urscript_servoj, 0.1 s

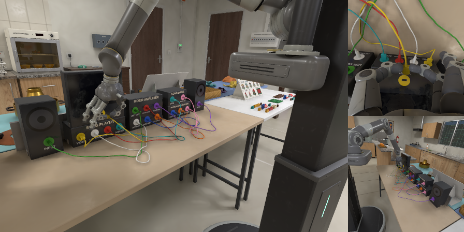R joints -53 61 -6 83 -14 28 -59, 529 493 134, 24 8 -97, -32 95 0, 13, tips 0 -19 158, 30 93 177, 0 17 161, -30 93 177. Torso joints 936. Base. Camera -344 649 437, 82 -47 -32, -49 -87 4
servoj([-0.9295, 1.0604, -0.0992, 1.4548, -0.2380, 0.4844, -1.0340])
rq_move(233)
set_thumb([0.000, -0.019, 0.158])
set_index([0.030, 0.093, 0.177])
set_middle([0.000, 0.017, 0.161])
set_ring([-0.030, 0.093, 0.177])
set_torso([0.936])
set_base([0.000, 0.000, 0.0000])

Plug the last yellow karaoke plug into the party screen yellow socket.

servoj([-0.9174, 1.0748, -0.0968, 1.4173, -0.2437, 0.5167, -1.0472])
rq_move(255)
set_thumb([0.000, -0.008, 0.153])
set_middle([0.000, 0.000, 0.150])
set_ring([-0.030, 0.094, 0.177])
